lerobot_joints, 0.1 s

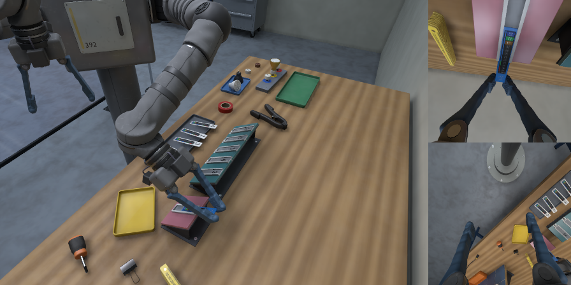R joints 100 37 -78 120 -119 126 -145, 399 -115 247, 0 0 -100, -10 99 0, 124. L joints 99 12 -124 73 -151 95 -93, 743 196 107, 57 54 -62, -68 73 1, 16. Camera 1058 95 623, -71 22 -67, 29 96 1
{"right_j1.pos": 99.6, "right_j2.pos": 36.9, "right_j3.pos": -78.1, "right_j4.pos": 120.3, "right_j5.pos": -118.7, "right_j6.pos": 126.1, "right_j7.pos": -144.8, "right_grip.pos": 100, "left_j1.pos": 98.9, "left_j2.pos": 11.5, "left_j3.pos": -123.7, "left_j4.pos": 73.4, "left_j5.pos": -151.4, "left_j6.pos": 94.8, "left_j7.pos": -93.2, "left_grip.pos": 13}

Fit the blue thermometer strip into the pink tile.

{"right_j1.pos": 99.6, "right_j2.pos": 36.9, "right_j3.pos": -78.1, "right_j4.pos": 120.4, "right_j5.pos": -118.7, "right_j6.pos": 126.1, "right_j7.pos": -144.8, "right_grip.pos": 100, "left_j1.pos": 98.6, "left_j2.pos": 10.6, "left_j3.pos": -124.2, "left_j4.pos": 75.1, "left_j5.pos": -151.9, "left_j6.pos": 96.2, "left_j7.pos": -91.3, "left_grip.pos": 10}
